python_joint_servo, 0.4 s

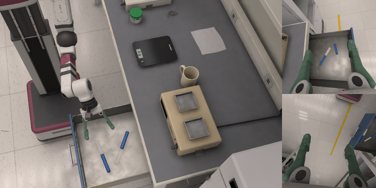R joints 53 6 63 11 -113 13, 563 -212 430, 0 0 -100, 0 100 0, 100. L joints 24 -1 65 -17 -47 -157, 596 246 298, 67 13 -73, 16 -99 -2, 100. Torso joints 945. Camera 1093 244 1530, -45 16 -88, 26 96 4
right.servo_j([0.921, 0.113, 1.100, 0.199, -1.978, 0.231])
right.gripper.move(0.100)
left.servo_j([0.423, -0.021, 1.133, -0.291, -0.829, -2.737])
left.gripper.move(0.100)
torso.move(0.945)

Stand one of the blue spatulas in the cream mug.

right.servo_j([0.922, 0.113, 1.099, 0.200, -1.978, 0.231])
left.servo_j([0.448, -0.036, 1.107, -0.263, -0.878, -2.737])
